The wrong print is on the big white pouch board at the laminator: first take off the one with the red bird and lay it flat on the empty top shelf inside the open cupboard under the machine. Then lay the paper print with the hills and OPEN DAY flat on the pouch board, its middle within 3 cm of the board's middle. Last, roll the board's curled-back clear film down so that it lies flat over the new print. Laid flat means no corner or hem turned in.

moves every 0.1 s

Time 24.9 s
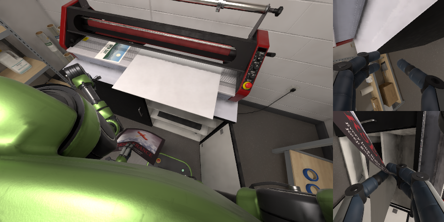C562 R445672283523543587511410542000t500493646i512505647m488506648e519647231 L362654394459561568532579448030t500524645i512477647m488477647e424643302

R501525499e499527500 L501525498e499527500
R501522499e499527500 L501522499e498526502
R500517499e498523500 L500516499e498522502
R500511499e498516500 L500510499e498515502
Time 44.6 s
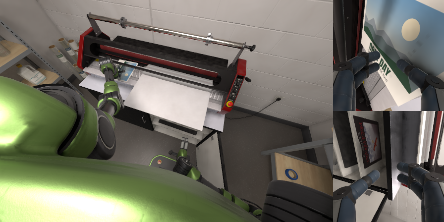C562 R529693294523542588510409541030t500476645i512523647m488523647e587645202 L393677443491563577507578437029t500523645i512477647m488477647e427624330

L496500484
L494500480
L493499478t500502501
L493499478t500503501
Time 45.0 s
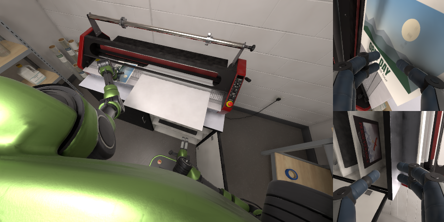C562 R529693294523542588510409541030t500476645i512523647m488523647e587645202 L392677438491563577507578437028t500522645i512477647m488477647e427628325

L493499479
L496500485
L498500491t500503501
Lt500504501
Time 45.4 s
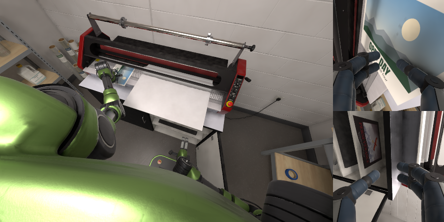C562 R529693294523542588510409541030t500476645i512523647m488523647e587645202 L390677433491563577508578438028t500523645i512477647m488477647e427632321

hold
hold
L500495497t500504501
L499490494502500500500t500507501i500498500m500498500
L495486482506500501500t500507500
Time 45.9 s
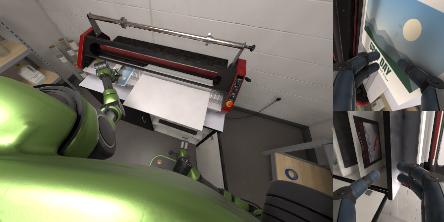C562 R529693294523542588510409541030t500476645i512523647m488523647e587645202 L390676432491563577508578438032t500526646i512477647m488477647e427632320

L491486469511501501500t500503500
L486490455516501502500t500499499
L484496448519501502500t500497500
L486510453519501502500
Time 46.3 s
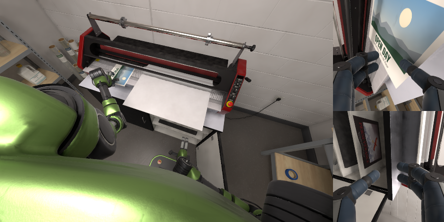C562 R529693294523542588510409541030t500476645i512523647m488523647e587645202 L386672420491550586506586450036t500528646i512475647m488475647e429642305

L490522464518501502500t500498500
L494531479517501502500
L498533491515500502500
L503525505511500502500
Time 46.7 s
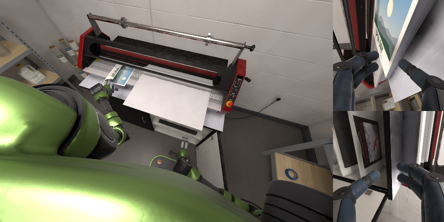C562 R529693295523542588510409541030t500476645i512523647m488523647e587646203 L383679412491535593504594466034t500526646i512475647m488475647e433649292

L507513518508499501500
L510501529506500501500
L511495533505500500500
L509495525
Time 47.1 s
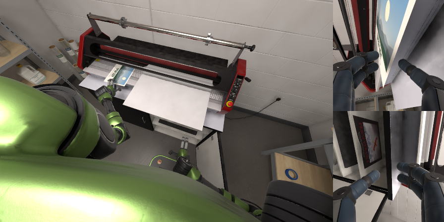C562 R529693295523542588510409541030t500476645i512523647m488523647e587646202 L385684418490525596503597475034t500526646i512475647m488475647e433648295

L505496513502500500500
hold
Lt500495500i500505500m500505500
Lt500494500
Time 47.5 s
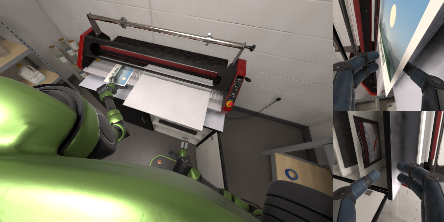C562 R529693294523542588510409541030t500476645i512523647m488523647e587645202 L386683423490523597502597477033t500525646i512476647m488476647e433647297

Li500505500m500505500
Lt500494500i500505500m500505500
Lt500494500i500505500m500505500
Lt500494500i500505500m500505500
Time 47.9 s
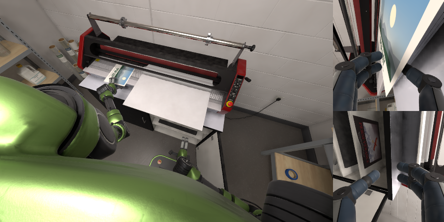C562 R529693295523542588510409541030t500476645i512523647m488523647e587646202 L386683423490523597502597477021t500519646i512481647m488481647e433647297

Lt500494500i500505500m500505500
Lt500494500i500505500m500505500
Lt500494500i500505500m500505500
Lt500494500i500506500m500506500
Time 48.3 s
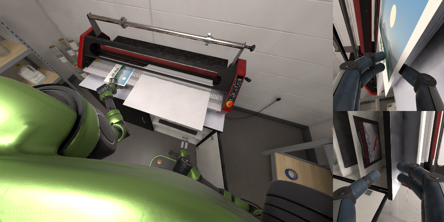C562 R529693294523542588510409541030t500476645i512523647m488523647e587645202 L386683423490523597502597477006t500511646i512488647m488488647e433647297

Lt500494500i500506500m500506500
Lt500494500i500506500m500506500
Lt500494500i500506500m500506500
Lt500494499i500507499m500507499
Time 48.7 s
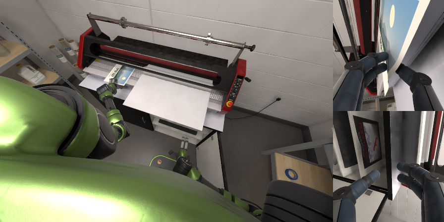C562 R529693294523542588510409541030t500476645i512523647m488523647e587645202 L386683423490523597502597477000t500507647i512492648m488491648e433647297

Lt500498499i500508499m500508499
Lt500493497i500506497m500506497
Lt500491496i500507497m500507497
hold
hold
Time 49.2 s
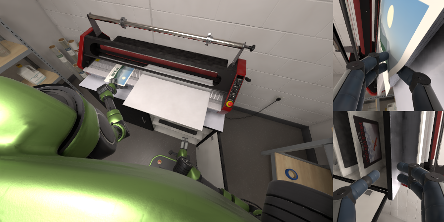C562 R529693295523542588510409541030t500476645i512523647m488523647e587645202 L386683423490523597502597477000t500507647i512493648m488492648e432647298

hold
hold
L501500498
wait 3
L499494488501499500500
L497488477502497500500
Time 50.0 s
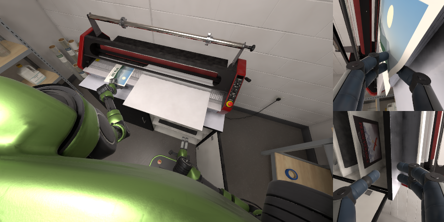C562 R529693295523542588510409541030t500476645i512523647m488523647e587646202 L387683423490523597502597478000t500507647i512493648m488492648e433647297

L494481463503496501500
L493475456503495501500
L497468453503494499500
L504461454503494497500
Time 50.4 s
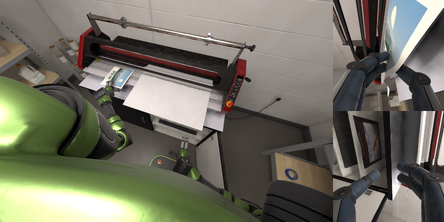C562 R529693294523542588510409541030t500476645i512523647m488523647e587645202 L384676410485520597503598480000t500506647i512493648m488493648e437651286

L511455457503493494500
L516451459503493493500
L521448461503492492500
L524446463503492491500
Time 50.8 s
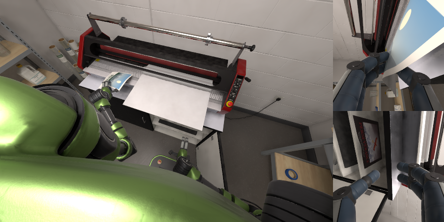C562 R529693295523542588510409541030t500476645i512523647m488523647e587646202 L388660396478519596512598484000t500506647i512494648m488493648e444654275

L529449465502493491500
L533454467502494492500
L539463469501495494500
L545471471501497495500
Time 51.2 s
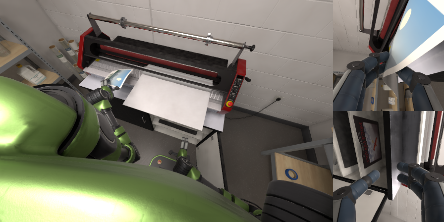C562 R529693295523542588510409541030t500476645i512523647m488523647e587646203 L399645385472519594522597487000t500506647i512494648m488493648e449655267

L554482475500499497500
L561492477499501499500
L565498479499502500500
L567501479499503501500
